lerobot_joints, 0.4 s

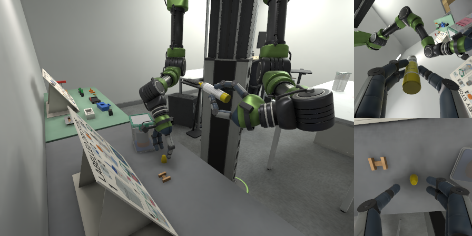R joints -16 2 86 33 -64 122, 489 -48 56, 0 0 -100, -41 -91 0, 54, tips 0 -36 146, 12 36 147, -12 35 147. L joints 19 13 78 -109 105 45, 479 145 311, -37 -91 21, 54 -39 -75, 16, tips 0 16 144, 12 -17 146, -12 -15 146. Torso joints 759. Base. Camera 989 316 457, -79 -48 -39, -51 86 -1
{"right_j1.pos": -16.0, "right_j2.pos": 2.2, "right_j3.pos": 86.2, "right_j4.pos": 32.8, "right_j5.pos": -63.9, "right_j6.pos": 122.0, "right_grip.pos": 43, "right_thumb_x.pos": 0.0, "right_thumb_y.pos": -35.7, "right_thumb_z.pos": 145.7, "right_index_x.pos": 11.5, "right_index_y.pos": 35.5, "right_index_z.pos": 146.7, "right_middle_x.pos": -11.5, "right_middle_y.pos": 35.1, "right_middle_z.pos": 146.9, "left_j1.pos": 19.2, "left_j2.pos": 13.4, "left_j3.pos": 78.4, "left_j4.pos": -108.8, "left_j5.pos": 105.1, "left_j6.pos": 44.9, "left_grip.pos": 12, "left_thumb_x.pos": 0.0, "left_thumb_y.pos": 16.3, "left_thumb_z.pos": 144.0, "left_index_x.pos": 11.5, "left_index_y.pos": -17.2, "left_index_z.pos": 145.6, "left_middle_x.pos": -11.5, "left_middle_y.pos": -15.4, "left_middle_z.pos": 145.8, "t1.pos": 758.5, "forward.pos": 0.0, "left.pos": 0.0, "turn_left.pos": 0.0}

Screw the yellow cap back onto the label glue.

{"right_j1.pos": -16.1, "right_j2.pos": 3.1, "right_j3.pos": 78.9, "right_j4.pos": 34.7, "right_j5.pos": -58.6, "right_j6.pos": 118.0, "right_grip.pos": 31, "right_thumb_x.pos": 0.0, "right_thumb_y.pos": -27.8, "right_thumb_z.pos": 145.2, "right_index_x.pos": 11.5, "right_index_y.pos": 27.7, "right_index_z.pos": 146.2, "right_middle_x.pos": -11.5, "right_middle_y.pos": 27.3, "right_middle_z.pos": 146.4, "left_j1.pos": 19.2, "left_j2.pos": 13.4, "left_j3.pos": 78.4, "left_j4.pos": -108.8, "left_j5.pos": 105.1, "left_j6.pos": 44.9, "left_grip.pos": 1, "left_thumb_x.pos": 0.0, "left_thumb_y.pos": -3.4, "left_thumb_z.pos": 135.2, "left_index_x.pos": 11.5, "left_index_y.pos": 0.0, "left_index_z.pos": 138.6, "left_middle_x.pos": -11.5, "left_middle_y.pos": -1.1, "left_middle_z.pos": 140.2, "t1.pos": 758.6, "forward.pos": -0.1, "left.pos": 0.1, "turn_left.pos": 0.0}
